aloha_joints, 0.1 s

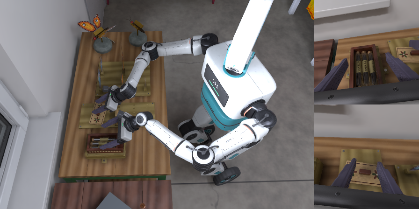R joints 73 29 -74 84 -150 88 79, 678 -240 82, 62 -35 -71, -49 -87 0, 57. L joints 88 13 -94 77 -133 53 61, 690 -40 118, 73 -26 -63, -34 -94 0, 105. Torso joints 250. Base. Camera 684 591 1317, -21 -50 -84, -93 37 2
[1.544, 0.223, -1.637, 1.351, -2.327, 0.933, 1.070, 0.82, 1.277, 0.505, -1.286, 1.465, -2.617, 1.540, 1.385, 0.44, 0.250, 0.000, 0.000, 0.000]

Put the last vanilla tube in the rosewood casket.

[1.559, 0.197, -1.632, 1.338, -2.271, 0.975, 1.041, 0.51, 1.277, 0.506, -1.286, 1.465, -2.617, 1.540, 1.385, 0.44, 0.250, 0.000, 0.000, 0.000]
